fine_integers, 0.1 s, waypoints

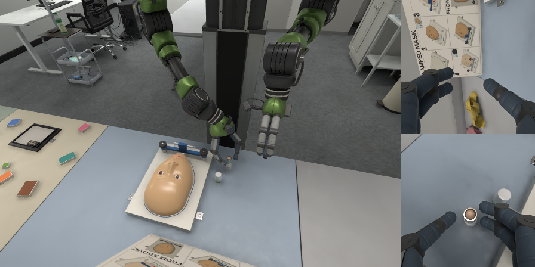R 319 76 858, 52 37 -77, 61 -79 3, 31, tips 0 -25 146, 12 23 146, -12 23 147. L 391 177 1019, 83 -3 -55, -54 16 -83, 40, tips 0 29 145, 12 -28 147, -12 -28 146. Base. Camera 736 121 1425, -65 -23 -72, -28 96 -5
31853,7645,85765,-26349,-9121,-9653,3098,0,-2484,14555,1151,2324,14617,-1152,2324,14660,39108,17663,101924,-14667,17444,-8214,4045,0,2949,14495,1151,-2788,14668,-1152,-2824,14643,0,0,0

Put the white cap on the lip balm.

32137,6686,88765,-26359,-8988,-9555,3196,0,-2520,14550,1152,2334,14611,-1151,2335,14654,39783,18906,100924,-17389,16820,-8125,3964,0,2953,14491,1151,-2797,14663,-1151,-2834,14637,-27,6,6
